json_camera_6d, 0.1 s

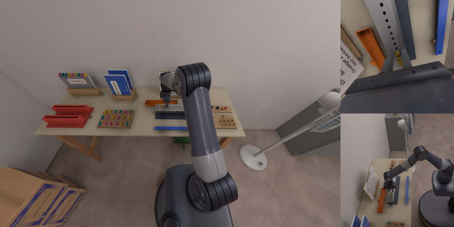R -23 -68 841, 0 62 79, -1 79 -62, 24. Base. Head 0 52. Camera 723, 0 -62 -79
{"arm": {"position": [-0.023, -0.068, 0.841], "rotation": [1.000, 0.009, -0.008, -0.012, 0.786, -0.618], "gripper": 0.024}, "base": [0.000, 0.000, 0.000], "head": [-0.001, 0.907]}

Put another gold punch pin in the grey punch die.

{"arm": {"position": [0.001, -0.064, 0.837], "rotation": [1.000, 0.009, -0.008, -0.012, 0.785, -0.619], "gripper": 0.024}, "base": [0.000, 0.000, 0.000], "head": [-0.003, 0.907]}
